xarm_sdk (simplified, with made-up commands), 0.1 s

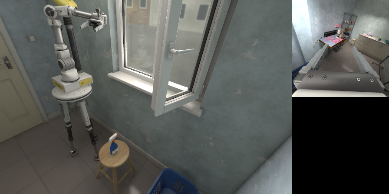R 345 52 1500, 49 -85 -18, -85 -52 12, 80. Camera 1189 -481 1616, -48 69 -55, 80 60 6
arm.set_servo_cartesian([344.9, 51.6, 1500.5, 145.9, -77.5, -25.1])
arm.set_gripper_position(850)

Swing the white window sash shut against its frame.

arm.set_servo_cartesian([356.0, 53.3, 1498.2, 149.4, -76.8, -27.5])
